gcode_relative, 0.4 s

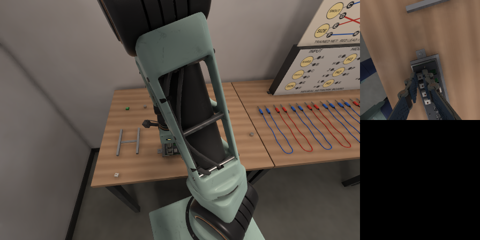R 339 34 41, 0 0 -100, 97 -24 0, 15. Base. Camera -8 109 665, 61 -22 -77, -34 -94 0

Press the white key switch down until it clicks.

G91 G1 X-0.3 Y0.2 Z0.8 A0.0 B0.0 C0.0 S29.6
